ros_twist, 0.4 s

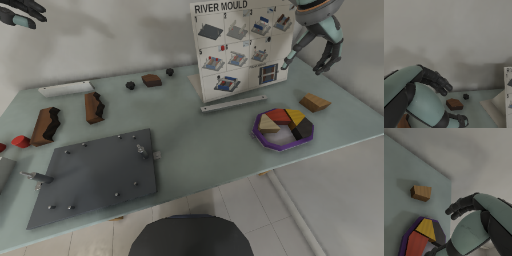R 519 -291 186, 0 0 -100, -17 -99 0, 67, tips 12 -1 105, 18 78 105, 3 79 106. L 470 243 302, 28 -77 -58, -94 -34 0, 45, tips 13 -10 104, 17 -68 105, 3 -69 105. Base. Camera 206 -2 368, 57 -2 -82, -2 -100 1

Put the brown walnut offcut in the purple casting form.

right_twist: {linear: {x: 0.000, y: 0.001, z: 0.000}, angular: {x: 0.00, y: 0.00, z: 0.00}}
right_gripper: {position: 0.067}
right_thumb: {thumb_x: 0.000, thumb_y: 0.000, thumb_z: 0.000}
right_index: {index_x: 0.000, index_y: 0.000, index_z: 0.000}
right_middle: {middle_x: 0.000, middle_y: 0.000, middle_z: 0.000}
left_twist: {linear: {x: 0.000, y: 0.001, z: 0.000}, angular: {x: 0.00, y: 0.00, z: 0.00}}
left_gripper: {position: 0.045}
left_thumb: {thumb_x: 0.000, thumb_y: 0.000, thumb_z: 0.000}
left_index: {index_x: 0.000, index_y: 0.000, index_z: 0.000}
left_middle: {middle_x: 0.000, middle_y: 0.000, middle_z: 0.000}
cmd_vel: {linear: {x: 0.002, y: -0.003}, angular: {z: 0.560}}
